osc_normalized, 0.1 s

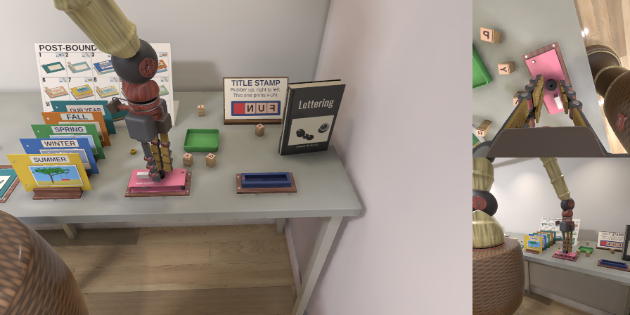R 440 -169 55, 0 0 -100, -100 -5 0, 29. Base. Camera -5 -513 567, 71 23 -66, 32 -95 2

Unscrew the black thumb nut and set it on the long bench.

[-0.001, -0.001, 0.002, 0.003, -0.001, -0.304, 0.55, 0.000, 0.000, 0.000]
